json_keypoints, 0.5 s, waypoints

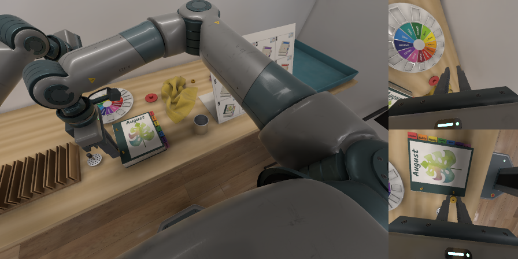R 443 97 69, 0 0 -100, -100 0 0, 20. L 762 35 161, 52 -45 -73, 75 -16 64, 22. Base. Head -27 54. Camera 121 -32 505, 52 -26 -81, -45 -89 0
{"right": {"points": [442.4, 97.3, 189.5, 462.5, 97.3, 69.5, 422.6, 97.3, 69.4]}, "left": {"points": [700.1, 89.5, 248.2, 778.2, 31.9, 174.5, 746.5, 38.7, 147.7]}, "base": [0.0, 0.0, 0.000], "head": [-0.466, 0.943]}

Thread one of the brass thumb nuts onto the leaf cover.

{"right": {"points": [441.8, 96.0, 188.3, 451.7, 95.7, 68.3, 431.7, 95.6, 68.3]}, "left": {"points": [700.3, 89.5, 248.2, 778.3, 31.9, 174.4, 746.7, 38.8, 147.6]}, "base": [-0.1, 0.0, 0.000]}
